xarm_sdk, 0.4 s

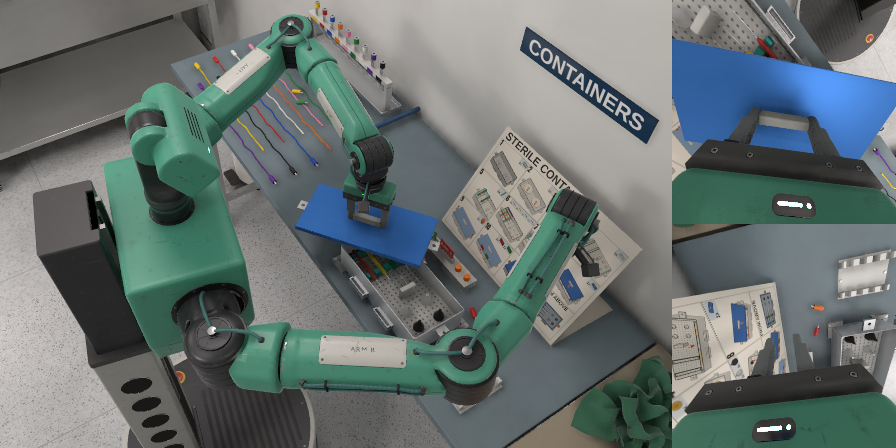R 745 -234 186, 0 0 -100, -98 -21 0, 27. L 475 78 132, 0 1 -100, -75 66 1, 70. Base. Camera 83 -794 1274, 21 60 -77, 94 -34 0
right.set_servo_cartesian([745.0, -233.8, 185.5, -179.8, 0.0, -78.0])
right.set_gripper_position(207)
left.set_servo_cartesian([475.4, 78.0, 131.7, 179.6, 0.0, -131.6])
left.set_gripper_position(538)
base.move(0.0, 0.0, 0.0)

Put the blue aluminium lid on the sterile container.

right.set_servo_cartesian([745.0, -234.1, 185.6, -179.8, -0.1, -78.0])
left.set_servo_cartesian([490.4, -3.0, 132.2, 180.0, -0.2, -153.2])
left.set_gripper_position(461)
base.move(0.0, -0.2, 0.0)
